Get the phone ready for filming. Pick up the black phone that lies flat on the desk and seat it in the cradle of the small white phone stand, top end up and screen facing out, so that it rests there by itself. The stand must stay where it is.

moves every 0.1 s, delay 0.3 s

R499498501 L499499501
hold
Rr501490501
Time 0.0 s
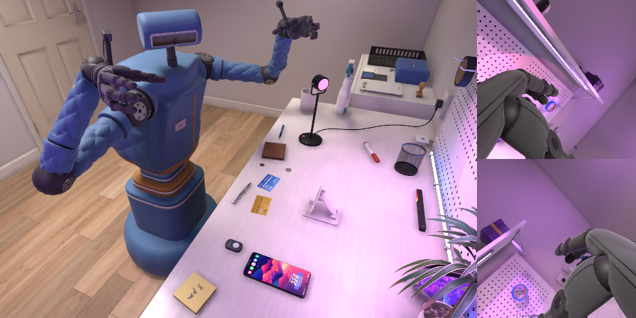C536 R448556394597507478479484403096t517487622i529606624m506607625r482607621e374620396 L537551499452501412415525547096t517513622i529394624m506393625r482393621e529622595

R499499502r504458495
Rr505437468
Rr504449449
Rr501477454
hold
Rr500500492
hold
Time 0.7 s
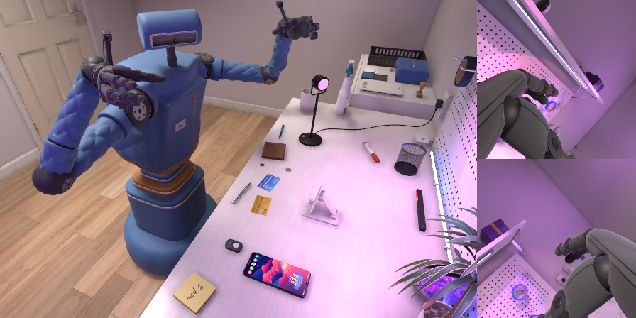C536 R448557394597507478479484403096t517487622i529606624m506607625r487541581e374620396 L537551499452501412415525547096t517513622i529394624m506393625r482393621e529622595

R505505500501500502500t500505501i500496501m500495500
R515515497502501504500
R523523495503502506500t500506502i500496501m500495500
R527528494504503508500i500498500m500499500
R529532493504503509500t500510503i500494502m500496501r500500498 L499498502
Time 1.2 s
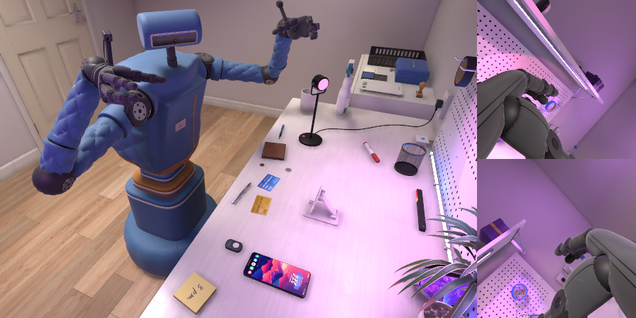C536 R450559394597509478479485403096t517489622i529603624m506604625r487540567e374620396 L537551499452501412415525547096t517513622i529394624m506393625r482393621e529622595

R530534492505503509500t500499500i500499500m500499500r500500499
R531535492505503509500t500507501i500495501m500495500r500500498
R530536493505503509500t500496499i500501499m500500499r500500501
R529537493505503510500t500503500i500501500m500498500
R529537493505503510500t500495499i500503499m500502500
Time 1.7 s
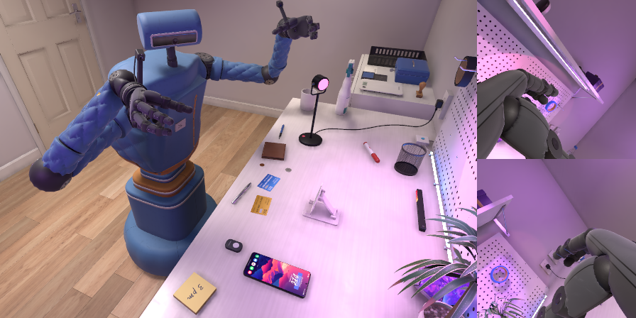C536 R466577390593526474476489404086t517496625i528598626m506600625r487540566e374613396 L537551499452501412415525547096t517513622i529394624m506393625r482393621e529622595

R529537493505503510500t500497499m500501500
R527538493506503511500e522456501
R526538493506503511500
R526539494505503510500
R525540495505503511500
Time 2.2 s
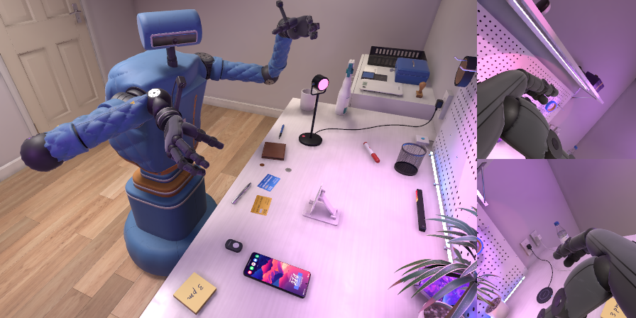C536 R483599385585545472472493404088t517495624i528599625m506599625r487540567e380592396 L537551499452501412415525547096t517513622i529394624m506393625r482393621e529622595

R524540495506504511500
R523540494506504511500
R522541495506503511500
R519540496506503511500 L499499501
R516538496505503510500
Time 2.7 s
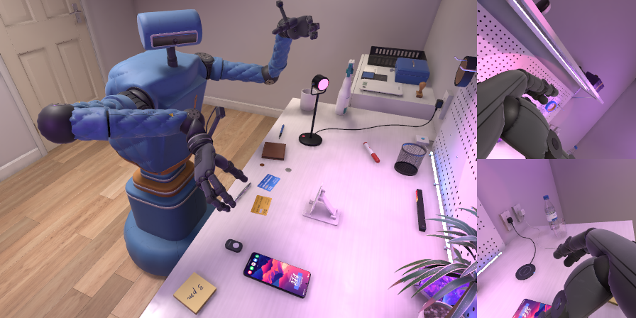C536 R497622382571564472467497406089t517494624i528600625m506599625r487540567e401577398 L537551499452501412415525547096t517513622i529394624m506393625r482393621e529622595

R513533497504503509500
R510528498504502508500
R506518499503501505500e519511500
R502506500
hold
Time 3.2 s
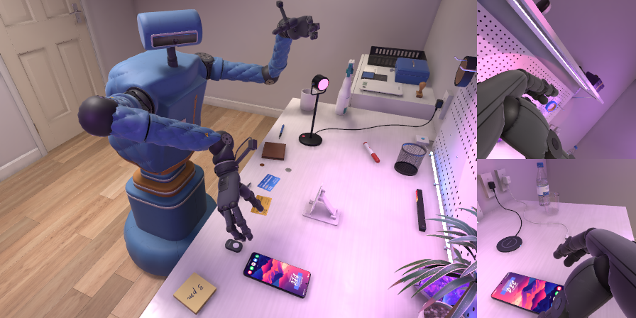C536 R506644379556579475462498408089t517494624i528600625m506599625r487540567e420577401 L537551499452501412415525547096t517513622i529394624m506393625r482393621e529622595

hold
hold
R499499500
hold
R498497500
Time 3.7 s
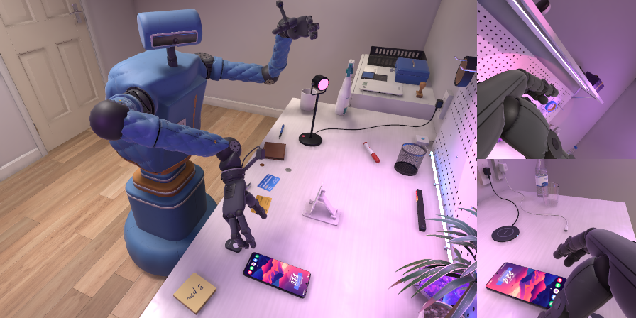C536 R507648379553581477461499408089t517494624i528600625m506599625r487540567e421579400 L537551499452501412415525547096t517513622i529394624m506393625r482393621e528622595

hold
hold
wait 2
R498497499
R494494495
R490491490499501500500
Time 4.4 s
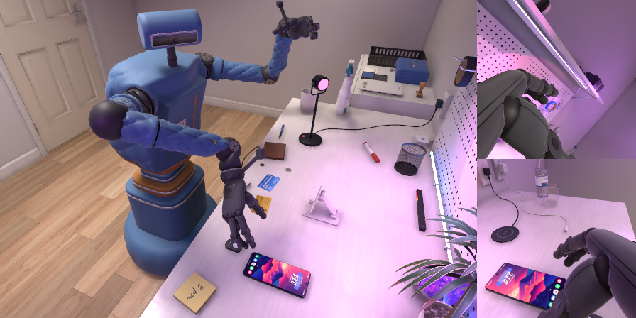C536 R507648379553581477461499408089t517494624i528600625m506599625r487540567e421579400 L537551499452501412415525547096t517513622i529394624m506393625r482393621e528622595

R485487485498501500500
R480485481497501500500
R475483477
R472483475498500500500
R469484475498501500500
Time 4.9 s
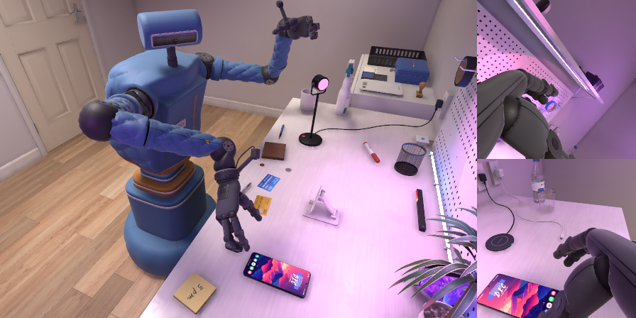C536 R501643372553581474460497408089t517494624i528600625m506599625r487540567e413579398 L537551499452501412415525547096t517513622i529394624m506393625r482393621e528622595

R467487477498501499500
R466490480
R467494483499499499500
R470498487500498499500
R473502491501497499500
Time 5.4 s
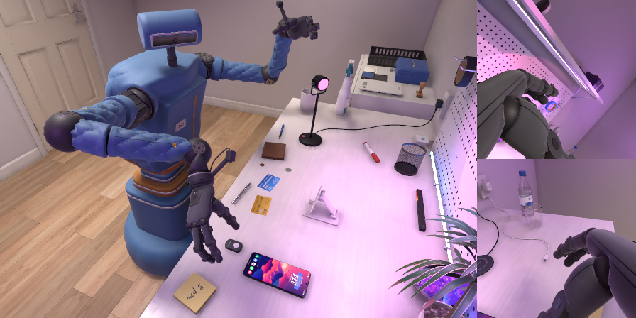C536 R484636358554580472460495409089t517494624i528600625m506599625r487540567e391587395 L537551499452501412415525547096t517513622i529394624m506393625r482393621e528622595

R479506496501496499500
R485508500501495498500
R492509504501494498500e489540505
R498509509501493498500e495540505
R504508512500493497500e501538505
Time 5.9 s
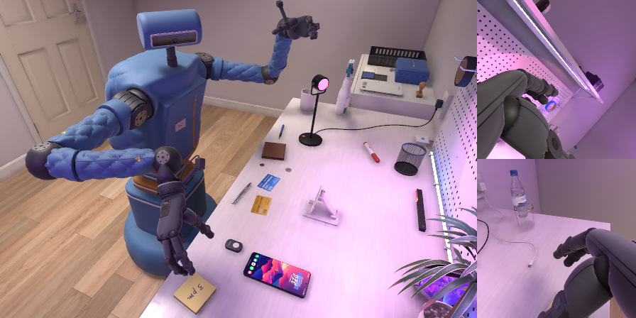C536 R472638354557579477466497406089t517494624i528600625m506599625r487540567e375610395 L537551499452501412415525547096t517513622i529394624m506393625r482393621e528622595

R508507514500493497500e504535505
R511506515500492497500e508533506
R512502515500493497500e510530506
R512500515499494497500e512525505
R512500513499494497500e512521504
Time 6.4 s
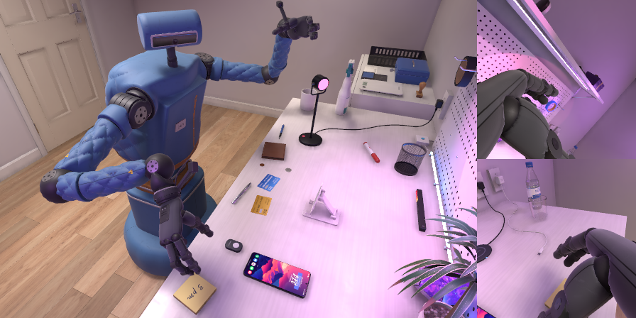C536 R475643360563576486479500402089t517494624i528600625m506599625r487540567e375632399 L537551499452501412415525547096t517513622i529394624m506393625r482393621e529622595

R510499510500495498500e510516503
R506498508500497498500e508511502
R502497505e505505501
Re503502500
hold
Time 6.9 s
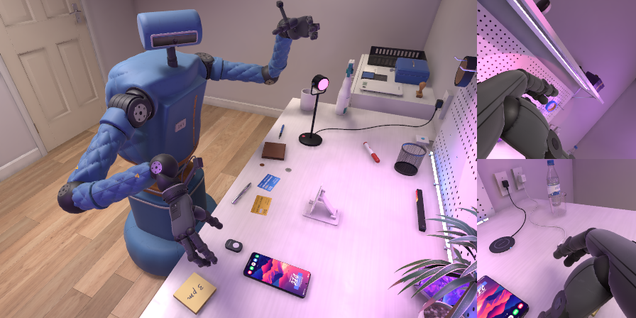C536 R481644366568573492488500401089t517494624i528600625m506599625r487540567e380642401 L537551499452501412415525547096t517513622i529394624m506393625r482393621e529622595

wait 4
R499498502
hold
hold
R510501500501502504500
R520504498502504509500
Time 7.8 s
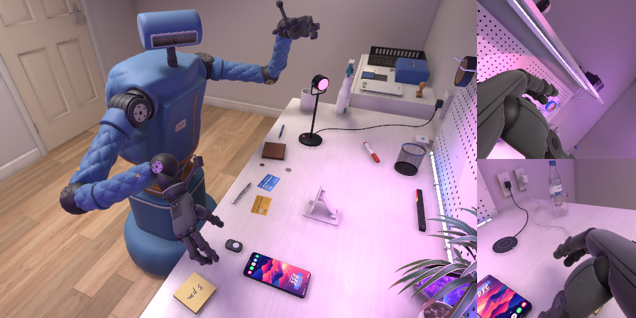C536 R482644366568573492489500401089t517494624i528600625m506599625r487540567e380643401 L537551499452501412415525547096t517513622i529394624m506393625r482393621e529622595

R525504497502506511500e551504493
R530506498503506513500e564514501
R535508499504506514500e568504502
R536508498504507515500e567495504
R536509497504507516500e567492508
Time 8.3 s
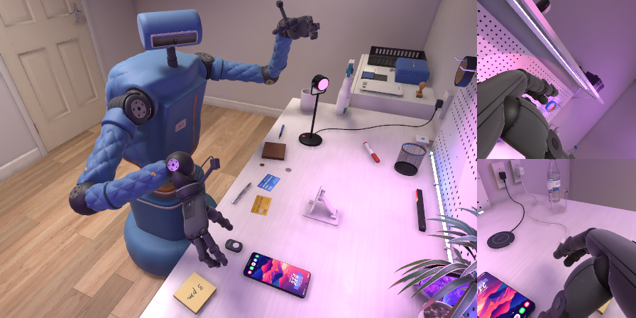C536 R490647365557582490482501402089t517494624i528600625m506599625r487540567e400643399 L537551499452501412415525547096t517513622i529394623m506393625r482393621e529622595

R536511498504507516500e565488513
R533512498504507516500
R528513498504506515500
R524515498504505515500
R519517498504503514500
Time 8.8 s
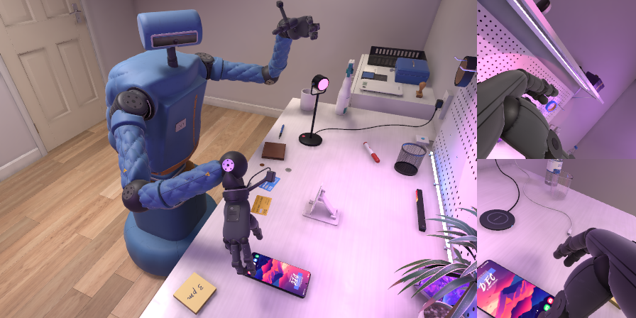C536 R509654364528596492469501405089t517494624i528600625m506599625r487540567e434637404 L537551499452501412415525547096t517513622i529394624m506393625r482393621e529622595

R514518498504502513500
R507518499503502509500
R501516501501501504500
R498514501500500501500
R498511501t500501500i500499500m500499500
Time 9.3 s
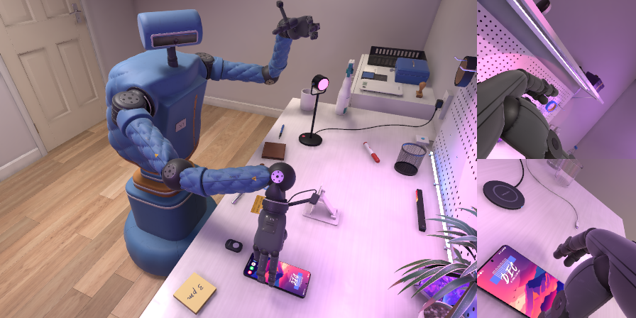C536 R519663363500600499462499408089t517494624i528600625m506599625r487540567e456627416 L537551499452501412415525547096t517513622i529394624m506393625r482393621e528622595

R499507501t500505500i499495500m500495500
R498505501t500505500
R498503501t500505500i500495500m500495500
Rt500505500i500495500m500495500
Rt500506500i500495500m500495500
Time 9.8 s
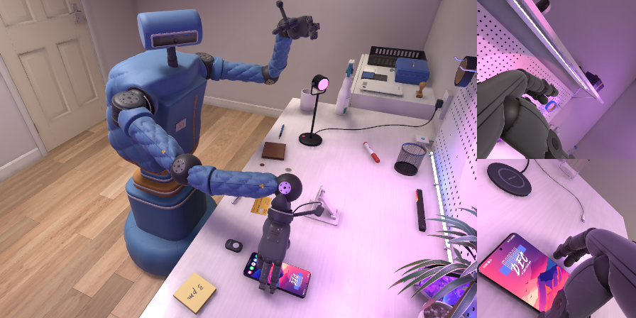C536 R519670363498600499462498408083t517497624i528596625m506597624r487540567e456629417 L537551499452501412415525547096t517513622i529394624m506393625r482393621e529622595

Rt500506500i500495500m500495500
Rt500507500i500501500m500495500
Rt500507500m500495500
Rt500503500i500499500m500499500
Rt501515501i499492500m500494500r500500499
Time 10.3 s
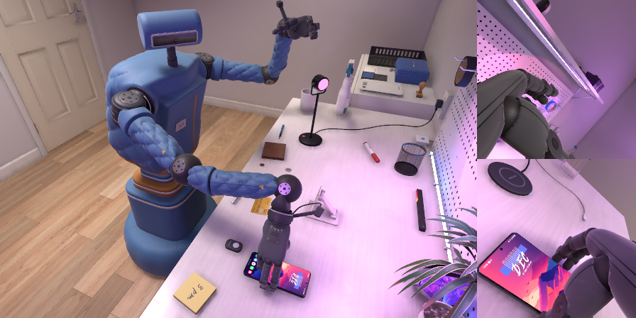C536 R520670363499600499462499408074t517501623i528591625m506590624r487540567e456629417 L537551499452501412415525547096t517513622i529394624m506393625r482393621e528622595

Rt501527499i499486500m500488499r500500497
Rt502536497i499483500m500483498
Rr500500497
Rt503536496i499483500m500483498r500500497
Ri499483499r500500497
R497500501r500500497
R497497501
